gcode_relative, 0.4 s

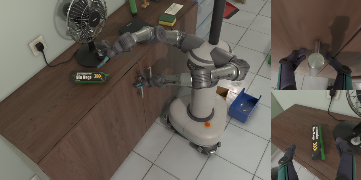R 506 -265 935, 54 -59 -60, -73 -68 0, 81, tips 0 -47 96, 8 45 97, -8 45 97. L 347 -214 684, 21 -84 -50, -97 -24 0, 40, tips 0 25 96, 8 -27 96, -8 -25 97. Camera 937 555 1728, -39 -53 -75, -73 68 -10

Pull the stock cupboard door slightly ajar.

T1 G91 G1 X0.8 Y1.2 Z0.6 A0.0 B0.0 C0.1 S81.1
T2 G91 G1 X-2.2 Y15.7 Z-0.3 A0.0 B0.0 C0.1 S24.8
T2 M100 (thumb) 0.0 -4.4 0.1
T2 M100 (index) 0.0 4.1 -0.1
T2 M100 (middle) 0.0 4.3 0.0
